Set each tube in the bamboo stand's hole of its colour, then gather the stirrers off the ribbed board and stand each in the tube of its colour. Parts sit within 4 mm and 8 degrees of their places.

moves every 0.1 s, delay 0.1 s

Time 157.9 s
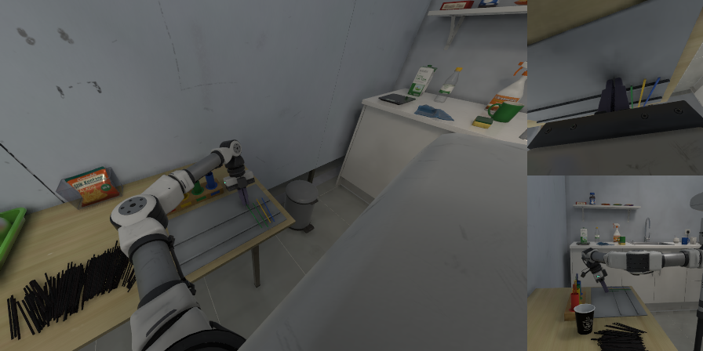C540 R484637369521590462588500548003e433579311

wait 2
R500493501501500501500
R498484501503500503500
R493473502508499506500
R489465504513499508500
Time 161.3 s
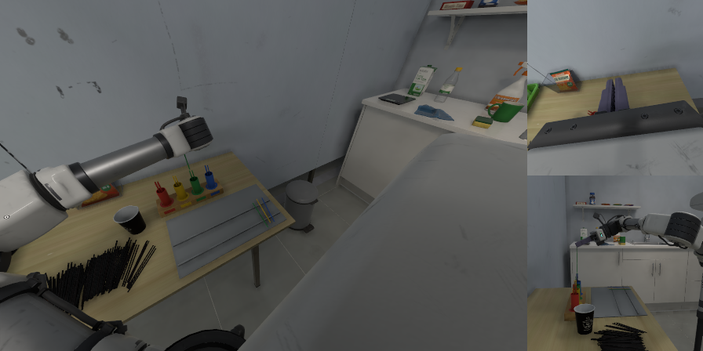C540 R430569383444543571579500561003e410547269

R499535500
R500546500e494524504
R500552500e494528505
R500551500e495528505
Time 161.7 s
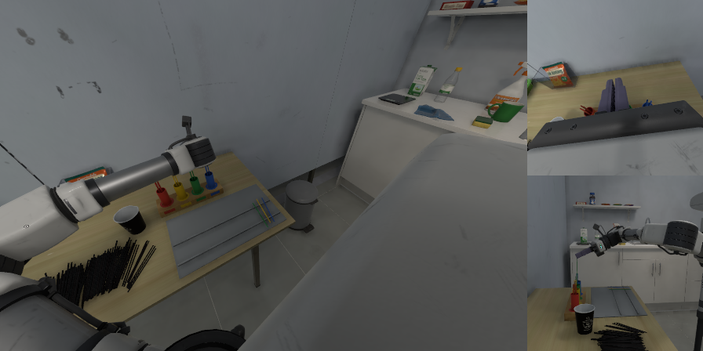C540 R430586383444543571579500561003e408555270

R500544500
R500537500
R500526500
R500515500
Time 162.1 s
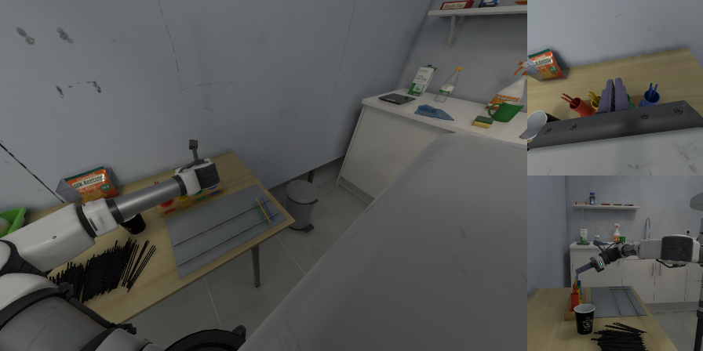C540 R430601383444543571579500561003e407563272

R501507500
R500503500
R500501500
hold
hold
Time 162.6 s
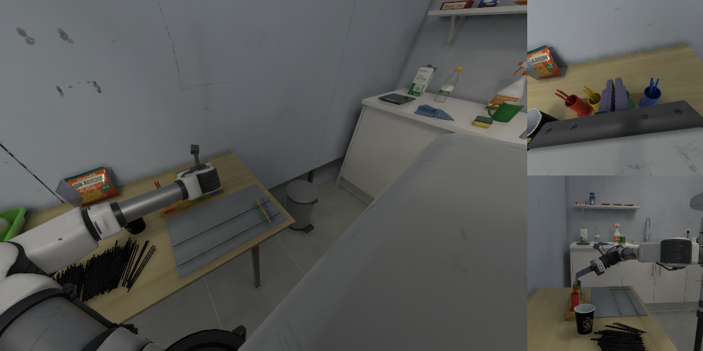C540 R431603383444542571579500561003e407564272

R500501500500500500510
hold
hold
hold
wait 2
